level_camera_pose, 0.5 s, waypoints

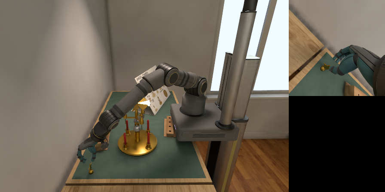R -248 534 546, 0 100 0, -100 0 -2, 22, tips 13 22 104, 20 57 105, 6 57 105. Base. Camera 1414, -1 40 92, 100 1 0
R438634387500600500400500498022t500500500i500500500m500500500 B500500500

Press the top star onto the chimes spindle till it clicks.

R438642386500600500400500498017t500503500i500496500m500496500
